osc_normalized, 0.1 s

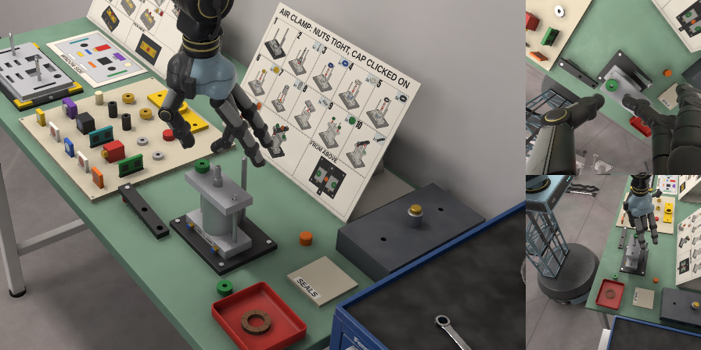R 619 -149 202, 0 0 -100, 62 -78 0, 29, tips 0 -27 175, 30 108 170, 0 25 177, -30 109 169. Base. Camera -7 -1116 981, 50 63 -60, 80 -60 4

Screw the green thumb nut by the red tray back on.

[-0.050, -0.130, -0.019, 0.003, -0.008, 0.093, 0.57, 0.000, 0.000, 0.000, 0.000, 0.010, -0.010, 0.000, 0.000, 0.000, 0.000, 0.026, -0.015, 0.000, 0.000, 0.000]
